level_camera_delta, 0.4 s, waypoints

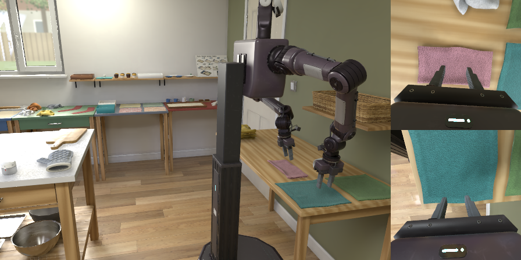R 579 585 1182, -3 99 15, 98 0 20, 42. L 536 591 1559, 25 97 6, 21 1 -98, 50. Base. Camera 676, 0 27 96, 100 0 0

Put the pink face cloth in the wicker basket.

R500499500 L500563502 B500500500
